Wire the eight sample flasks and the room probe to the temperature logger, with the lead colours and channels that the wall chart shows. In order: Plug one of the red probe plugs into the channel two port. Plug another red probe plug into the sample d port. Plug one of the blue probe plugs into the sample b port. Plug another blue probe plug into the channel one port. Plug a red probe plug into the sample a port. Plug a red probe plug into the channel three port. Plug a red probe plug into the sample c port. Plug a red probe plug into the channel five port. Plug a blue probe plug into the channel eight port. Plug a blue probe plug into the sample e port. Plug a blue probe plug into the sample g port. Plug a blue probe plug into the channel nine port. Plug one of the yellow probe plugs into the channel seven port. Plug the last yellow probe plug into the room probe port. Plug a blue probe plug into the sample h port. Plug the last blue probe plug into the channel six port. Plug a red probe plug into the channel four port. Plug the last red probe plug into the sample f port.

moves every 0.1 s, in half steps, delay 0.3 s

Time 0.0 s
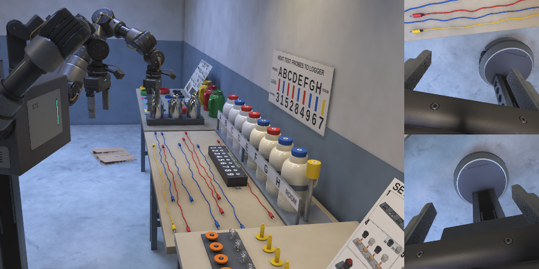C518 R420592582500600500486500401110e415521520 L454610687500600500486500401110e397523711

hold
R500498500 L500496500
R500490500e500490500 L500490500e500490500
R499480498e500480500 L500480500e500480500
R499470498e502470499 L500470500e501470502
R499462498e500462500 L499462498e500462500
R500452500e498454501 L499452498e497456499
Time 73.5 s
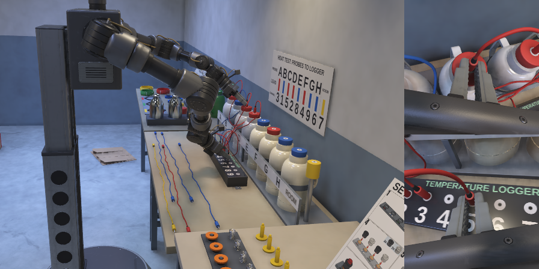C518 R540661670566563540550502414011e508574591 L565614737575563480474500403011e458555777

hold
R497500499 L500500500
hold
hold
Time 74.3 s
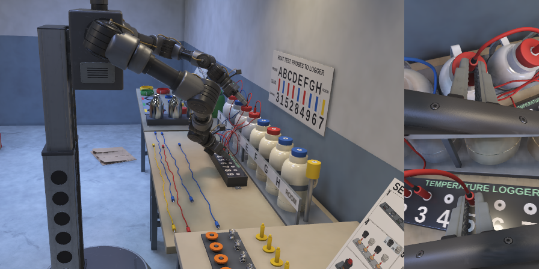C518 R541661670565565540551502414011e509574590 L565614737573565479473499404011e459554777

R497494497 L496498500
R489486494 L490492502
R476474484 L476480505
R459460474e515476468 L463466509
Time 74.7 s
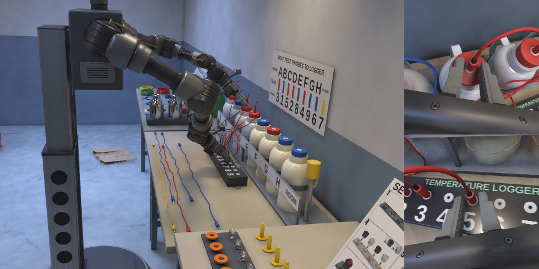C518 R540661670565565540551502414022e509574589 L565614737573565479473499404023e458554777

R448448467e515474463 L453458513e464470534
R443442465e514476460 L451456513
R449446465498498501500e511478459 L454460510497504503500
R462454466496496502500e509482458 L461470505492508507500
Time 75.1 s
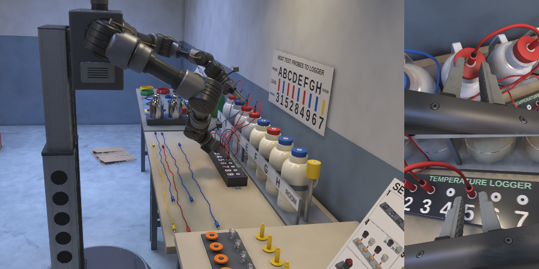C518 R534654666565565540551502414022e511570583 L559609738573565479473499404023e453550782

R477462464493494503500e504486453 L470480501490514513500
R487474462489490505500 L477492496486522519500
R495478461489488505520 L480494493482526520520
R496482458487486505500 L479498491483526522500
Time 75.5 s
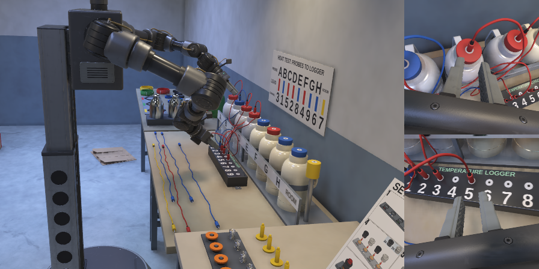C518 R524643659563566540553500415022e513566574 L550601740570567475470495405023e447544787

R496480454485486506500 L477498492486528523500
R497482450483486507500e505470465 L474502494488530522500
R500486446481486508500e510460472 L472504494489530522500
R501488444480484508500e511454474 L470506495492530523500
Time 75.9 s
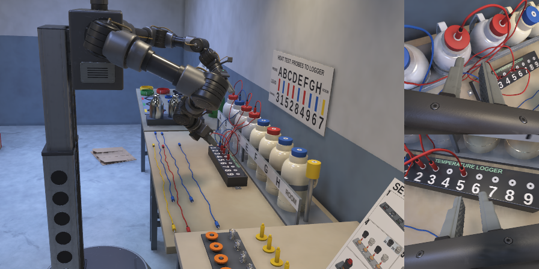C518 R522638650557572539561495421035e513563563 L545600739553572455455479413037e450541786

R500490437480484508500e506454472 L470510495496530521500
R500492431478484509500 L468512496498532520500
R501496428474484511500 L464516495502532521500
R501500424471484510500 L462520496504532520500
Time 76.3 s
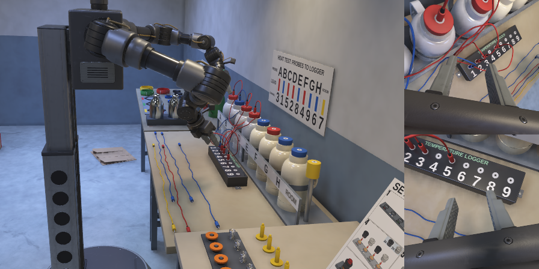C518 R522635639549580535570489429042e514554556 L539601738530575441442465427043e457537781

R500502422471482510500 L461528499508532520500
R502506419470482510500e500464474 L460532501512532519500
R503510417470484512500e499464481 L459534500516530517500
R504512416470484512500 L457538500519530514500
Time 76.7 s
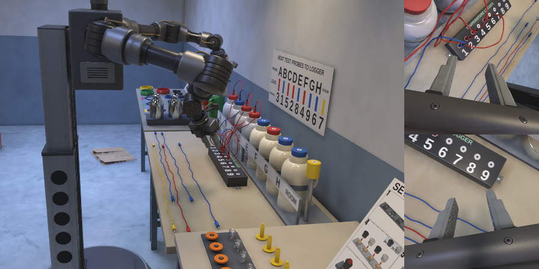C518 R522634623540588525579481441042e514546550 L531605737504578437432456441043e469532772

R504516416468484511500 L454542504521530513500
R503518417468484511500 L455544506522530512500
R503520419468484511500 L457548505524528512500
R503524419468484511500 L456550503528526510500
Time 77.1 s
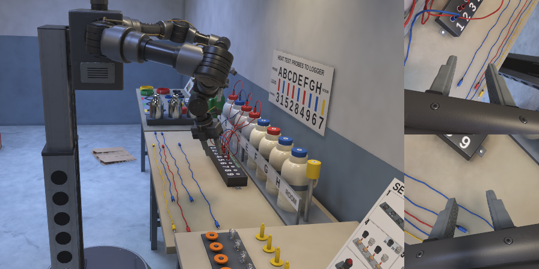C518 R522636605530595510587477457042e514540545 L522613738482584449425454452043e477530762

R503526423470484512500e502496506 L457550505529524508500
R504526425470486512500 L457552505530524505500
R505526429470486510500 L457554507530522505500
R502530432470486510500 L457554507531522502500e511512485
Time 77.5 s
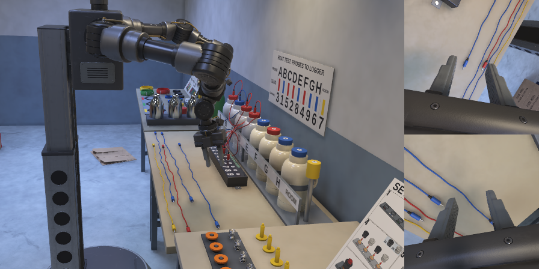C518 R523641588522597491593477473042e513539544 L513623738467589470420456459043e480532757

R503530434472486511500 L459554506532520500500
R502530436472486511500 L460554503532520500500
R501532439473486509500 L458556504534518499500
R501532445475488508500 L460556503533518497500
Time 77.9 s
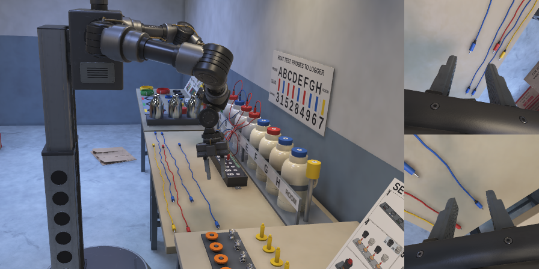C518 R524647573515595472597481488042e514542547 L504634740462592496414463464043e482535754

R501532445476488510500 L459556506534516493500
R502530452476488510500 L460554503533516491500
R499530455476488510500e503530533 L460554503533516491500
R499532460477488507500e501532534 L462552503535514490500
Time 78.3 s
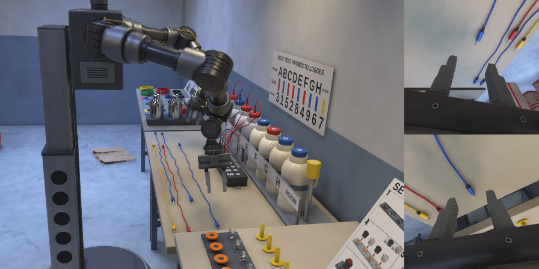C518 R524654560512589456599487500042e514548551 L496646741464590524409473468043e484542748

R500530463481488506500e498536531 L463550504533512486500
R500530468481488508500 L464548502531512485500
R498524475485490506500 L470540501525510488500
R498516484490494502500 L480528499518508491500
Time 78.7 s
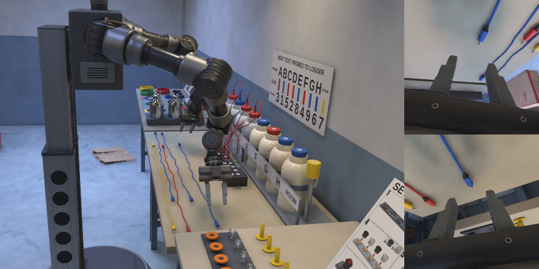C518 R524661551511581443599495511042e514555558 L487658742475584549405488472043e486554738

R500508489494496500500 L490514502511504495500
L494506500
L498502501
hold
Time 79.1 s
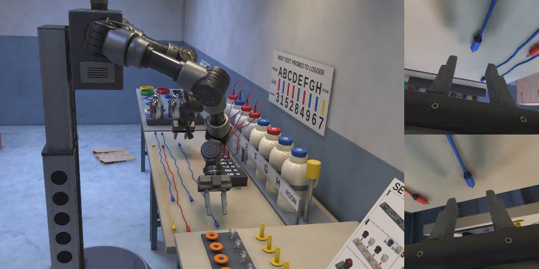C518 R524665546512576436599499517042e514560561 L482665742485576563402500478043e485563730

hold
R500504500500500500475 L500506500500500500474
R501512502 L502512499500498500500
R503518501500498500500 L502518499
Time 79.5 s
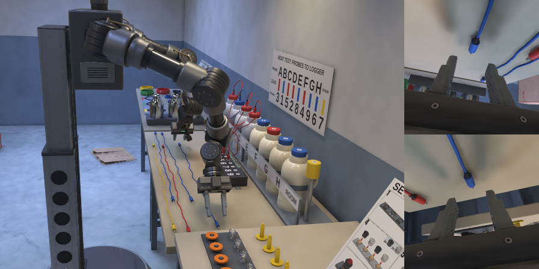C518 R524665545512575435598500518042e514560562 L482666742485575564402500478043e485564730

R503522501500498500489 L504520498500498500477
R502524499500498500500e490524496 L502524499
R500522500e488526492 L500524500
R499518498e490520491 L500516500
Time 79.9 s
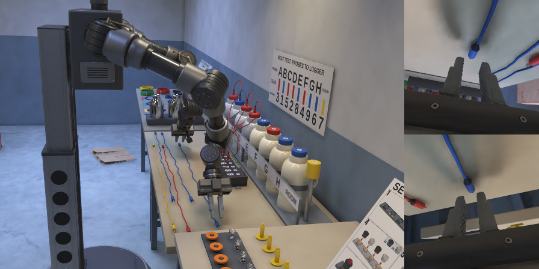C518 R525669546512575435598500519015e513563563 L482669742485575564403500477015e484566728

R500510500e493514494 L499510498
R498506501
L500502500
hold
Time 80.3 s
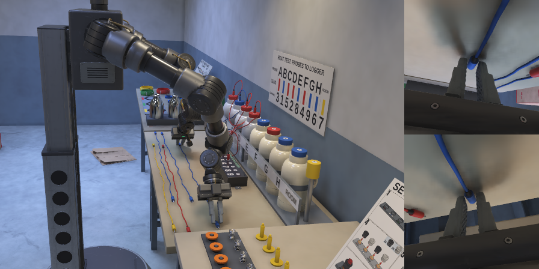C518 R525673546512575435598500519015e511568561 L482673742484575564403500476015e483569727

R500498500500500500485 L500500500500500500485
hold
hold
hold
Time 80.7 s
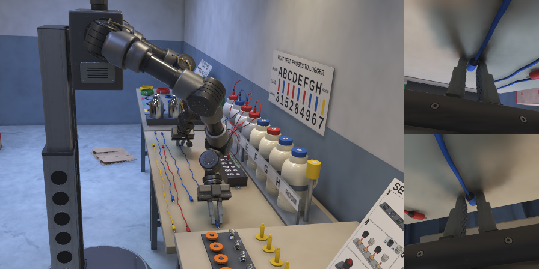C518 R524673546513575435598500519012e511568561 L482673742484575564403500477015e483570727

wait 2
R502488499504502498500 L504486500496498495500e506478510
R505472502509504496500 L513468501491494493500
R510450504517506493500 L526442500485490489500
R513432505522510491500 L535422501480488482500
